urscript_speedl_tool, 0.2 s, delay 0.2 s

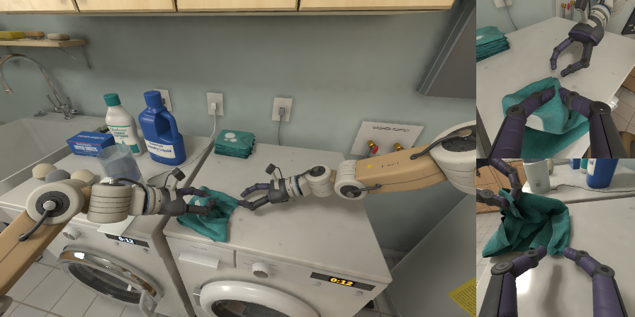R 16 454 414, -86 48 17, 26 13 96, 22, tips 0 -21 144, 0 18 145. L -78 402 362, 70 52 49, 57 0 -82, 1, tips 0 10 144, 0 -7 144. Base. Head -9 36. Camera 492, 0 58 81, 100 0 0

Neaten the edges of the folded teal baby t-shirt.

speedl(in_tool([0.019, -0.008, 0.053, 0.00, 0.00, 0.00]), a=5) # right
rq_move(206) # right
set_thumb([0.000, 0.000, 0.000]) # right
set_index([0.000, 0.012, 0.006]) # right
speedl(in_tool([-0.001, -0.001, -0.001, 0.00, 0.00, 0.00]), a=5) # left
rq_move(255) # left
set_thumb([0.000, 0.000, 0.000]) # left
set_index([0.000, 0.000, 0.000]) # left
set_base([0.000, 0.000, 0.00])
set_head([0.00, 0.00])
